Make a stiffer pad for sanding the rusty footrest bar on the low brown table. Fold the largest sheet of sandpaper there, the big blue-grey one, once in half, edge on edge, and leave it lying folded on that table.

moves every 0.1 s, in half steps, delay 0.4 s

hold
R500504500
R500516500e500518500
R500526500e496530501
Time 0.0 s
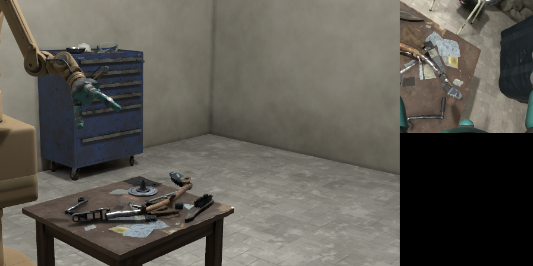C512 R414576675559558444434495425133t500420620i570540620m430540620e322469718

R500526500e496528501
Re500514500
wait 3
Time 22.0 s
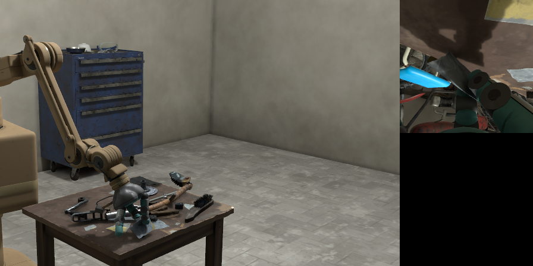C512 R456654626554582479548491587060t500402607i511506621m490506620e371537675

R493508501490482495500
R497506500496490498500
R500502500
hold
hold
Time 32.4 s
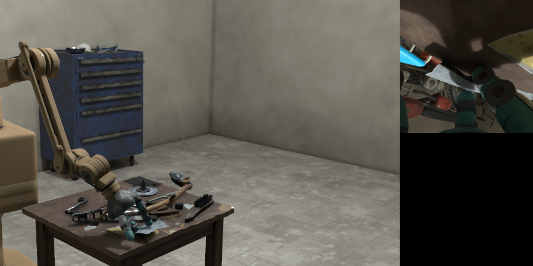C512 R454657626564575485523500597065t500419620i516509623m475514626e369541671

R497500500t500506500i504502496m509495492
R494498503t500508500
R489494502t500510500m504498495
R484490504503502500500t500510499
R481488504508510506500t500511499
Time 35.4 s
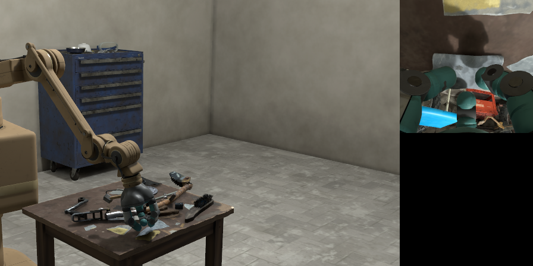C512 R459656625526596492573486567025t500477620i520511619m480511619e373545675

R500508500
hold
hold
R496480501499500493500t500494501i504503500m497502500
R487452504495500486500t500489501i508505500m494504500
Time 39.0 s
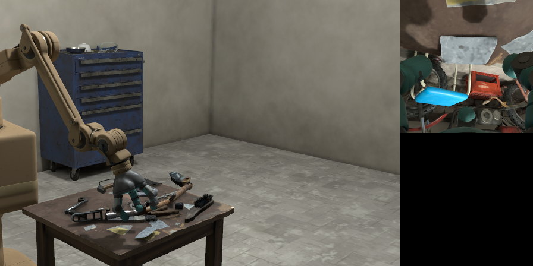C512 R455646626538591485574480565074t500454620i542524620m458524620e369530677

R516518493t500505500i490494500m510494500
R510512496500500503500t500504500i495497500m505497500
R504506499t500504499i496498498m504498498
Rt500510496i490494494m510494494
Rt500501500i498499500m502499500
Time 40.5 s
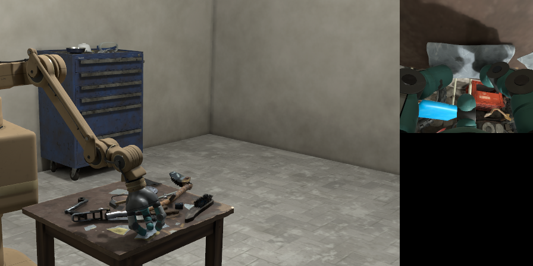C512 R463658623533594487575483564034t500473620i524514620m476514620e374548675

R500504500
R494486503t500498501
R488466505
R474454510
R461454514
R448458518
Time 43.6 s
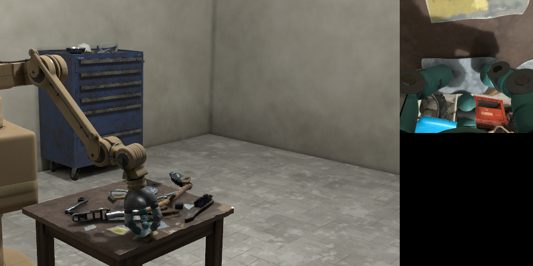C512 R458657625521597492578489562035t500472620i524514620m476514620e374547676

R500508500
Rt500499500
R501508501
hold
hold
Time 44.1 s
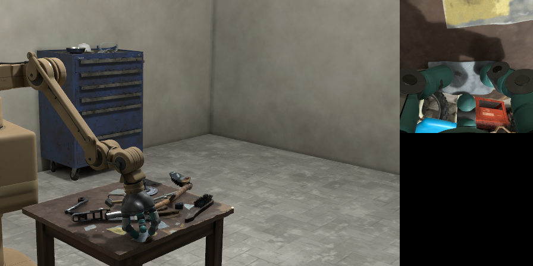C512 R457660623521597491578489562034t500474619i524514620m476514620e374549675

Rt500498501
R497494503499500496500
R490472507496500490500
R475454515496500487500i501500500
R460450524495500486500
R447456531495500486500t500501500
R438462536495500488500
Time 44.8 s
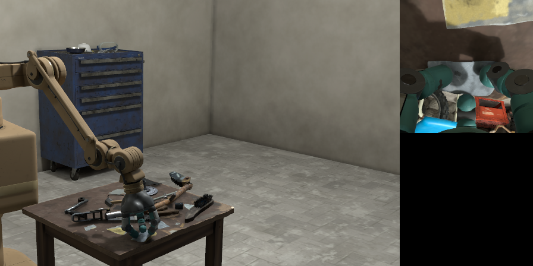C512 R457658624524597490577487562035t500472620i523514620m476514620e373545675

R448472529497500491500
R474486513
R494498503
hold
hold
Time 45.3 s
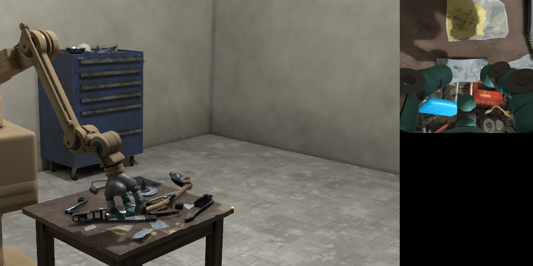C512 R443647632535593486575481563035t500473620i524514620m476514620e367525677

R490482504497500494500t500497500i503501500m497501500
R481466506496500490500t500493500i506503500m494503500
R474458510493500487500t500490500i508505500m492505500
R474460510493500487500t500489500i510506500m490506500
R474456510495500486500t500489500i511506500m489506500
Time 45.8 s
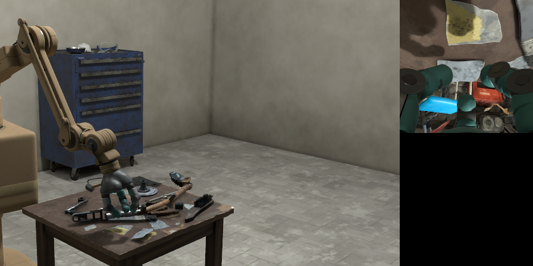C512 R442645632536592486575480563035t500472620i524514620m476514620e366522678

R474458510495500486500t500488500i511506500m489506500
R484474507496500490500t500488500i511506500m489506500
R494490503t500488500i511506500m489506500
Rt500489500i511506500m489506500
Rt500489500i511506500m489506500
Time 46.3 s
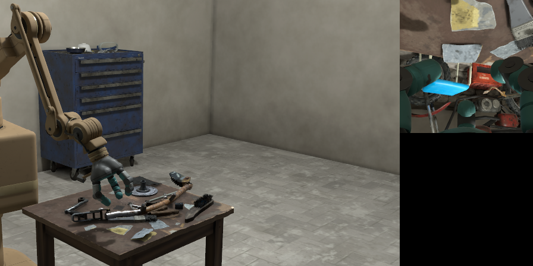C512 R435634635548586481572474564065t500457620i537521620m463521620e360511680

Rt500488500i511506500m489506500
Rt500488500i511506500m489506500
Rt500488499i511506499m489506499
Rt500489499i511506499m489506499
Rt500489500i511506500m489506500
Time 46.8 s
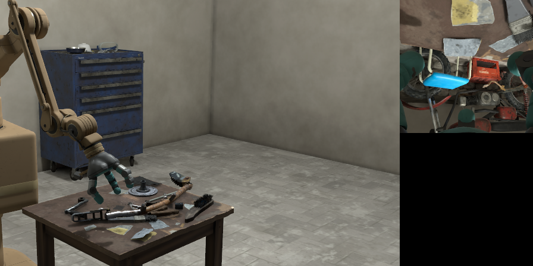C512 R434633635549585480572474564100t500439620i552530620m448530620e359510680

Rt500492500i508505500m492505500
Rt500495500
hold
hold
hold
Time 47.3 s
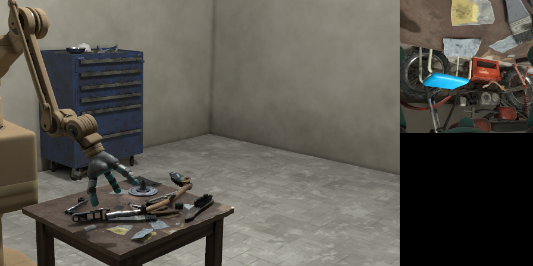C512 R434633635549585480572474564133t500421620i569540620m431540620e359510680

hold
hold
hold
hold
hold
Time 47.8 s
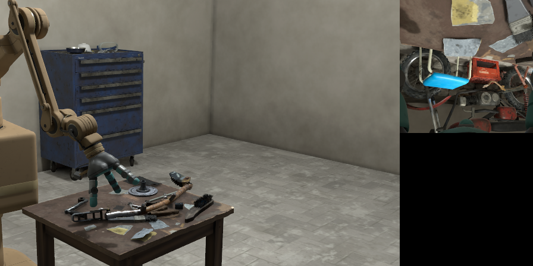C512 R434633635549585480572474564133t500419620i570540620m430540620e359510680

hold
hold
hold
hold
hold
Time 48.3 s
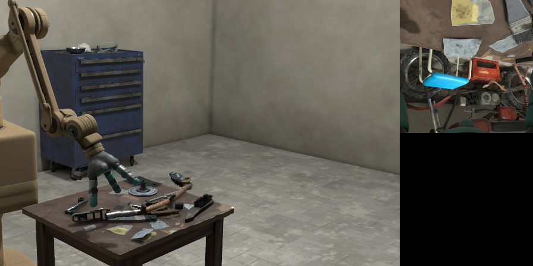C512 R434633635549585480572474564133t500420620i570540620m430540620e359510680

done
